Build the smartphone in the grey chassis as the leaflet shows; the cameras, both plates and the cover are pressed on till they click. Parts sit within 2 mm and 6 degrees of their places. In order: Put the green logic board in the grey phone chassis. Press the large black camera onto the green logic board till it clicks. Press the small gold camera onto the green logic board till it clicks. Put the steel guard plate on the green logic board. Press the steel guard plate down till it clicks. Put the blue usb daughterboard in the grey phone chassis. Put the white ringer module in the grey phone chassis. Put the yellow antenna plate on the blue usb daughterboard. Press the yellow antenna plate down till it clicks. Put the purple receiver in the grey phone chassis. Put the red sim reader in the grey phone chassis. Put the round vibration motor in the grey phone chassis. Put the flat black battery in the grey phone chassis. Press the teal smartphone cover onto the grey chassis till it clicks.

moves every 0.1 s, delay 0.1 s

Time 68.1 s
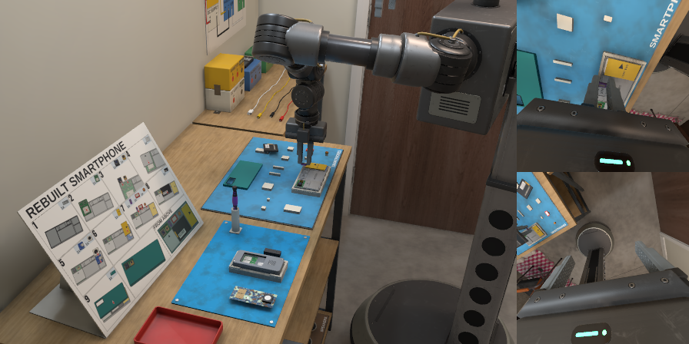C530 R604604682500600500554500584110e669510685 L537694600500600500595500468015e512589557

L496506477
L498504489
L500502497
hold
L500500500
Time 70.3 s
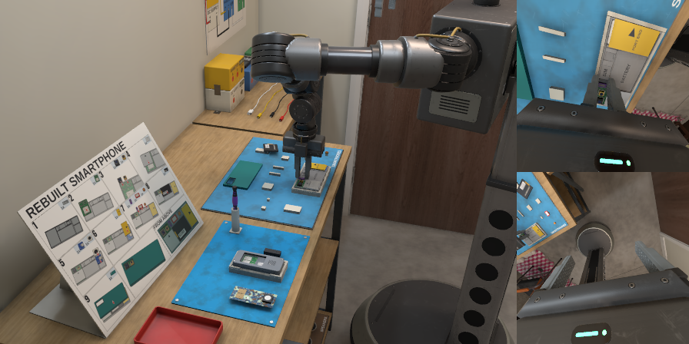C530 R604604683500600500554500584110e669510685 L535699590500600500595500468024e511595545

L500499500
L500496500
L501493502500498500500
L501490504500495500500
L502489512500488500504
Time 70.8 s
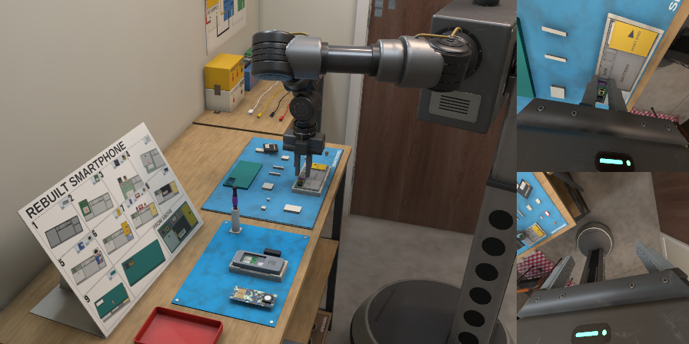C530 R604604682500600500554500584110e669510685 L535697590500600500596500470019e511594545

L505491524500478500500
L507495534500468500500
L508498540500461500500e505500541
L509499544500457500500
L509499545500456500500
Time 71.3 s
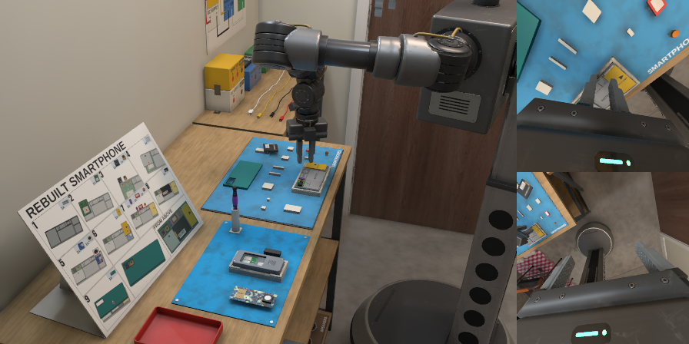C530 R604604683500600500554500584110e669510685 L538694606500600500597500524023e512593559

L509500543500457500500
L509502543500457500500
L508504541500459501500
L508505536500464501500
L506505527501473500500
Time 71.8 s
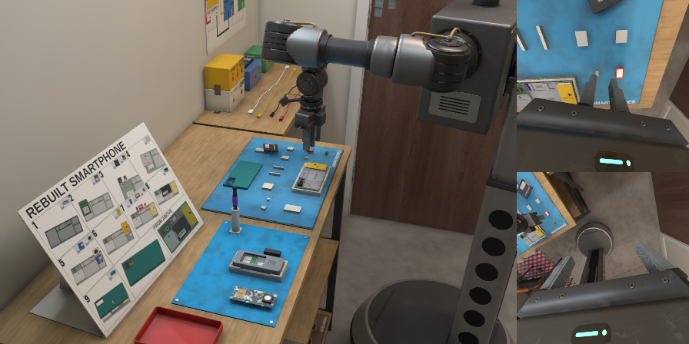C530 R604604683500600500554500584110e669510685 L544695629500600500551500586023e518597580

L503504516501484500500e505505513
L501503506500493500500e503500508
hold
hold
hold
L500504500
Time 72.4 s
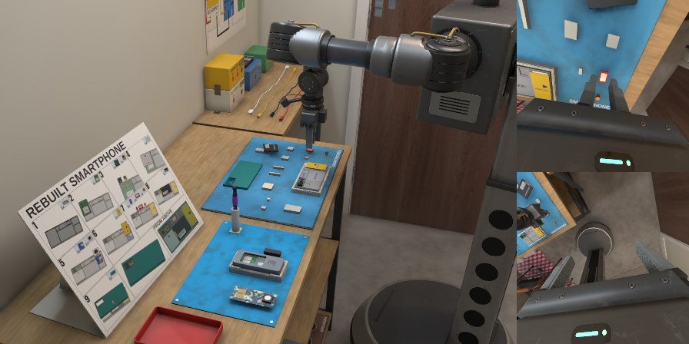C530 R604604682500600500554500584110e669510685 L545696635500600500532500595023e521600587

L500508500
L500509500
L500508500
L501506500
L501504500500500501489
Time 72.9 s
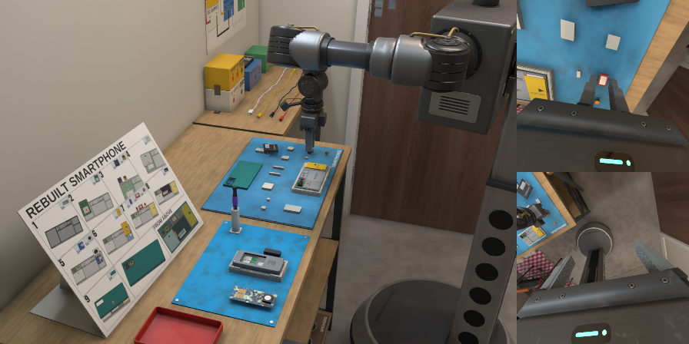C530 R604604683500600500554500584110e669510685 L545700636500600500532500595023e522602587

hold
L500500500
hold
hold
L500496500500500500496
L500492499
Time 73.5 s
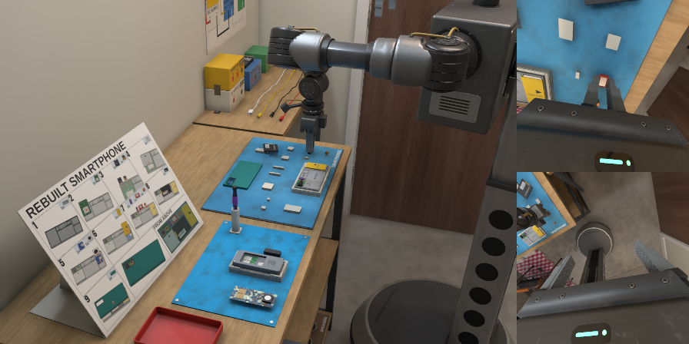C530 R604604683500600500554500584110e669510685 L545701636500600500532500595015e522603588

L499488497500503500500
L499486493500508500500
L497487484500517499500
L495490474500527499500
L494495466500536500500
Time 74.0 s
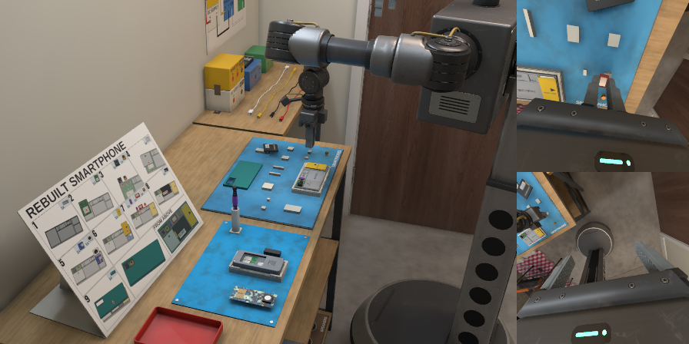C530 R604604683500600500554500584110e669510685 L544695632500600500544500590015e520598584

L492498461500541500500
L492500458500543500500e490489466
L492501459500544500500e491491465
L493501460499543500500e492494465
L492503460499542500500
